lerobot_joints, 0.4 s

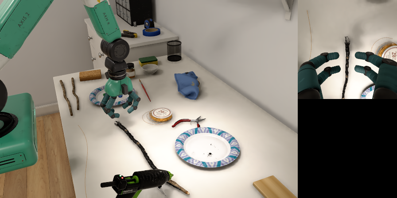R joints -22 41 122 9 17 -1, 437 164 74, -1 5 -100, 97 23 0, 34, tips 18 -25 131, 18 25 131, -18 25 131, -18 -25 131. Torso joints 783. Camera 252 -723 627, 27 83 -49, 94 -34 -6
{"j1.pos": -21.8, "j2.pos": 41.2, "j3.pos": 121.5, "j4.pos": 9.4, "j5.pos": 17.3, "j6.pos": -0.7, "grip.pos": 27, "thumb_x.pos": 18.4, "thumb_y.pos": -25.4, "thumb_z.pos": 131.0, "index_x.pos": 18.4, "index_y.pos": 24.7, "index_z.pos": 130.5, "middle_x.pos": -18.4, "middle_y.pos": 24.7, "middle_z.pos": 130.5, "ring_x.pos": -18.4, "ring_y.pos": -24.7, "ring_z.pos": 130.5, "t1.pos": 783.4}

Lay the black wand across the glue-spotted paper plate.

{"j1.pos": -21.7, "j2.pos": 43.6, "j3.pos": 121.2, "j4.pos": 10.9, "j5.pos": 15.3, "j6.pos": -2.3, "grip.pos": 22, "thumb_x.pos": 18.4, "thumb_y.pos": -21.2, "thumb_z.pos": 129.0, "index_x.pos": 18.4, "index_y.pos": 20.0, "index_z.pos": 128.7, "middle_x.pos": -18.4, "middle_y.pos": 20.0, "middle_z.pos": 128.7, "ring_x.pos": -18.4, "ring_y.pos": -20.0, "ring_z.pos": 128.7, "t1.pos": 783.3}
